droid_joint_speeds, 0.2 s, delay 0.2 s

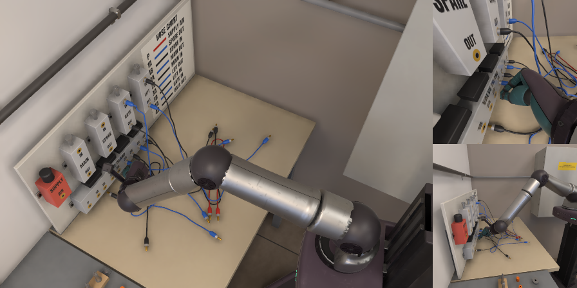R joints 1 73 1 64 100 -49 1, 745 -163 69, 65 -21 -73, -30 -95 0, 0, tips 13 45 125, 16 54 126, 7 45 64, -10 41 57, -22 41 51. Torso joints 790. Base. Camera 245 507 1280, 16 -57 -80, -96 -27 0

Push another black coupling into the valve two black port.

[-0.10, -0.06, -0.05, 0.19, -0.13, 0.06, 0.23, 1.00, -0.009, -0.126, 0.035, -0.017, 0.106, 0.033, 0.000, 0.002, 0.023, 0.001, -0.006, 0.018, 0.002, -0.008, 0.018, 0.000, 0.000, 0.000, 0.00]
